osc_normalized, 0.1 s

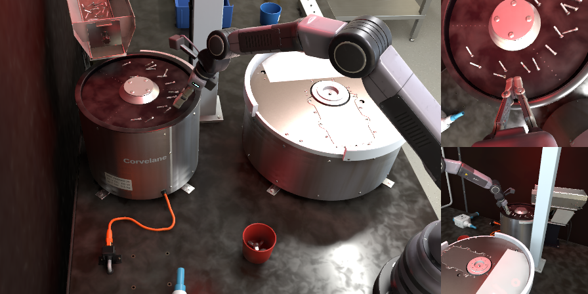R 643 57 257, 44 20 -88, 42 -91 0, 0. Camera 80 708 1017, 39 -57 -73, -79 -61 6

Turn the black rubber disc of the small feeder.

[-0.007, -0.002, 0.031, 0.000, 0.000, 0.000, 1.00]
